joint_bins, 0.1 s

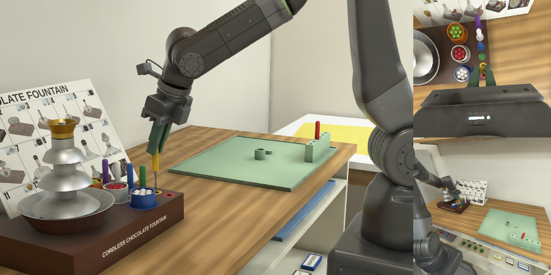R joints -28 25 97 -15 41 40, 543 147 1001, 34 0 -94, -3 -100 -1, 12. Torso joints 441. Base. Camera -85 1093 1296, 46 -86 -23, -88 -47 0

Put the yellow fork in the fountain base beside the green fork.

128 131 130 126 123 130 19 128 128 128 128
